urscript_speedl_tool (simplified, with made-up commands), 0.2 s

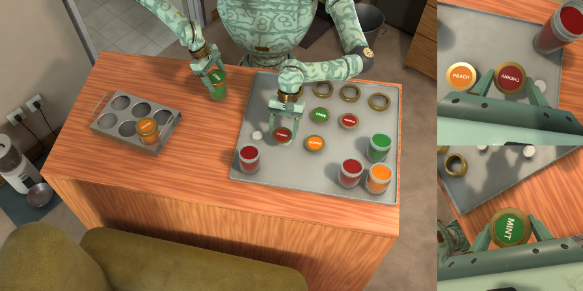R -107 1192 1054, 36 91 -22, -50 -1 -87, 74. L 105 1236 844, -14 87 -47, -96 0 29, 66. Base. Camera 1297, -7 84 55, 100 9 0

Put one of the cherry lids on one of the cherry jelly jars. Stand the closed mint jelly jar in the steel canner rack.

right: speedl(in_tool([0.013, 0.003, -0.027, 0.00, 0.00, 0.00]), a=5)
right: rq_move(108)
left: speedl(in_tool([0.169, 0.127, -0.090, -0.19, 0.00, 0.30]), a=5)
left: rq_move(119)
set_base([0.000, 0.000, 0.00])
